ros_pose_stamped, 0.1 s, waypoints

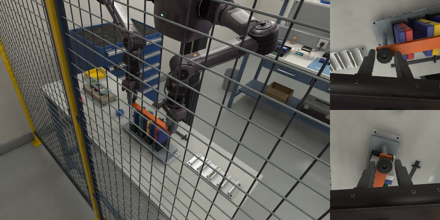R 429 69 1028, 0 0 -100, -94 -33 0, 37. L 432 324 1028, 0 0 -100, -29 -96 0, 37. Base. Camera 975 728 1651, -60 -50 -62, -69 72 9
right_pose: {position: {x: 0.4293, y: 0.0691, z: 1.0275}, orientation: {x: 0.816, y: -0.579, z: 0.000, w: 0.000}}
right_gripper: {position: 0.0367}
left_pose: {position: {x: 0.4317, y: 0.3237, z: 1.0281}, orientation: {x: 0.989, y: -0.149, z: 0.001, w: 0.002}}
left_gripper: {position: 0.0365}
base: {forward: 0.0000, left: 0.0000, turn_left: 0.000}

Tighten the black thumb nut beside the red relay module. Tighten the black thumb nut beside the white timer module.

right_pose: {position: {x: 0.4293, y: 0.0693, z: 1.0282}, orientation: {x: 0.984, y: -0.180, z: 0.000, w: 0.002}}
left_pose: {position: {x: 0.4317, y: 0.3242, z: 1.0278}, orientation: {x: 0.959, y: 0.282, z: 0.001, w: 0.002}}
base: {forward: 0.0000, left: 0.0001, turn_left: 0.001}
